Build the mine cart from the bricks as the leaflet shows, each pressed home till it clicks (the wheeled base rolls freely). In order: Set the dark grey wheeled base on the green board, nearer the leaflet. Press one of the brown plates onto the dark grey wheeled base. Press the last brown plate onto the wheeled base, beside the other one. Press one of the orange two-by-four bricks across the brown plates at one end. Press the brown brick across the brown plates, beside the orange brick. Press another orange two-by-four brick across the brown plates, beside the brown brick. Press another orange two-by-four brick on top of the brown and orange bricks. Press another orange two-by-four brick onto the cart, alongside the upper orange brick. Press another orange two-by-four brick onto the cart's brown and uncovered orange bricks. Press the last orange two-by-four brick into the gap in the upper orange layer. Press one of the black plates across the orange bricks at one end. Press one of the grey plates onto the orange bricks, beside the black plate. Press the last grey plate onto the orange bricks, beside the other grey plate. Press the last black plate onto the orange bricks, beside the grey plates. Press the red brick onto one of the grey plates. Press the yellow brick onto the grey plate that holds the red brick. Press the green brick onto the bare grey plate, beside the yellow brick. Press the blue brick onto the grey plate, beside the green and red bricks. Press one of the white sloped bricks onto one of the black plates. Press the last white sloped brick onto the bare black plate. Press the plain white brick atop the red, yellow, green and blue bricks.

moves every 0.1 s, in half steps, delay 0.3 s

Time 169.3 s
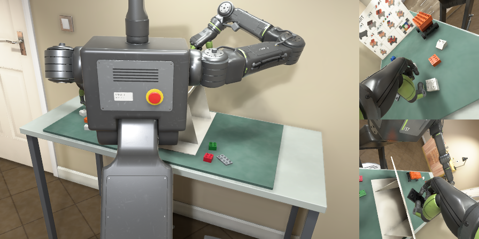C527 R520592553494599512409500459007t518531606i518563608m507544565r490542558l479541552e593566509 L394664589500600500409500542012t518472606i518434607m507456574r490460566l479461560e387597533

hold
B499505494
B498513484
B497522473
B495531463
B494540453
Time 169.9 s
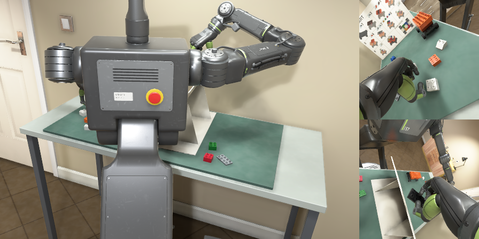C527 R521593553494599512408499460007t518531606i518563608m507544565r490542558l479541552e593566508 L394664589500600499410500543012t518472606i518434607m507456574r490460566l479461560e387597534

B494546444
B494552437
B494557431
B494560427
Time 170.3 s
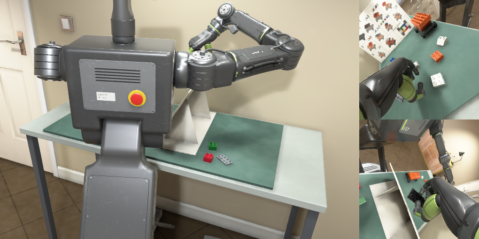C527 R518593544495599513405499470007t518531606i518563608m507544565r490542558l479541552e585566492 L396664594500600500415500552012t518472606i518434607m507456574r490460566l479461560e383597540

B493563423
R496498499 B493563423
B493563424
B494561427
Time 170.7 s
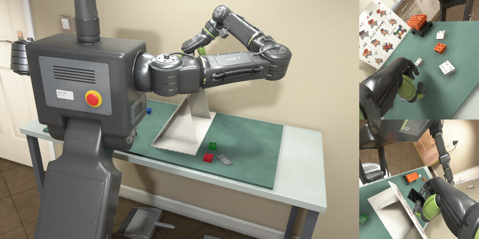C527 R509593528499599513400499493007t518531606i518563608m507544565r490542558l479541552e559566457 L403664605500600500430500571012t518472606i518434607m507456574r490460566l479461560e377597557

B494557430
B494552435
B494547442
B495541451
